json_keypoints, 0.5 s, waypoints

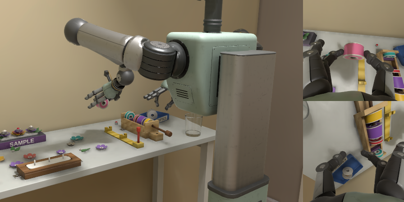R 572 -231 132, 9 36 -93, 28 89 37, 38, tips 0 -28 145, 23 102 130, 0 27 146, -23 100 131. L 642 89 187, 80 0 -60, 0 -100 1, 49, tips 0 35 145, 23 -78 145, 0 -32 146, -23 -78 145. Base. Camera -819 980 585, 75 -62 -23, -63 -78 3
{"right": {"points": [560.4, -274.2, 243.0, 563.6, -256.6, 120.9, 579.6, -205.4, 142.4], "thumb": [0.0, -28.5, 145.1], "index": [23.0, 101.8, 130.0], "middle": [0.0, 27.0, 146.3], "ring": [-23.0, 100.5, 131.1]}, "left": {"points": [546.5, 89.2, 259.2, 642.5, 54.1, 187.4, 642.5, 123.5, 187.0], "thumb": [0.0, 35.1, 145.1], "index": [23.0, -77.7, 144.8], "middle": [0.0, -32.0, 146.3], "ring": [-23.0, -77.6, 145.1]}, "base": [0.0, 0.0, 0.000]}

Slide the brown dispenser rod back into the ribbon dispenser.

{"right": {"points": [397.5, -222.1, 223.6, 399.0, -180.8, 107.3, 401.5, -132.5, 138.9], "thumb": [0.0, -29.1, 145.0], "index": [23.0, 103.5, 128.3], "middle": [0.0, 27.0, 146.2], "ring": [-23.0, 103.1, 128.5]}, "left": {"points": [542.0, -87.0, 238.1, 637.7, -115.7, 166.1, 638.0, -60.8, 165.5], "thumb": [0.0, 21.7, 142.8], "index": [23.0, -78.4, 144.8], "middle": [0.0, -10.4, 140.5], "ring": [-23.0, -78.4, 145.1]}, "base": [0.1, 0.0, 0.000]}
